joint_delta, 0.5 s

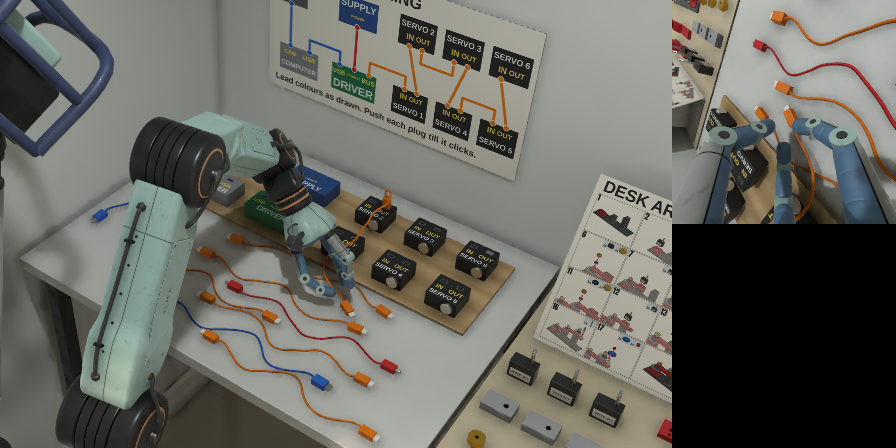R joints -12 11 103 -45 73 -52, 444 -74 48, -5 -66 -75, 5 75 -66, 24, tips 0 -20 147, 18 10 146, -17 10 146. Torso joints 56. Base. Camera -564 -673 1152, 66 40 -64, 56 -83 5

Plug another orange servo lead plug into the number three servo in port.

R492615370513681615501t500500500i500500500m500500500
